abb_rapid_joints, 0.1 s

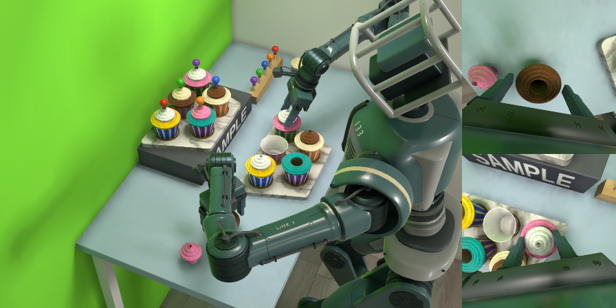R joints 86 68 -96 133 70 -68 39, 390 -214 98, 30 16 -94, 49 -87 1, 55. L joints 85 50 -98 114 83 -81 34, 407 194 61, 0 0 -100, -52 -86 0, 99. Torso joints 363. Base. Camera -69 1121 1381, 30 -63 -72, -91 -42 -2
T_ROB_R: MoveAbsJ [86.4,68.3,-96.2,132.8,69.6,-67.9,38.7], vmax, fine, tool0;
T_ROB_R: g_MoveTo 55.1;
T_ROB_L: MoveAbsJ [85.4,49.9,-97.6,114.0,82.8,-81.2,33.7], vmax, fine, tool0;
T_ROB_L: g_MoveTo 98.5;
Set_torso [363.3];
Set_base [0.0,0.0,0.0];

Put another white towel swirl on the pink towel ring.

T_ROB_R: g_MoveTo 71.1;
T_ROB_L: MoveAbsJ [85.2,49.9,-97.6,114.0,82.7,-81.2,33.7], vmax, fine, tool0;
T_ROB_L: g_MoveTo 81.5;
Set_base [-0.2,-0.2,0.0];
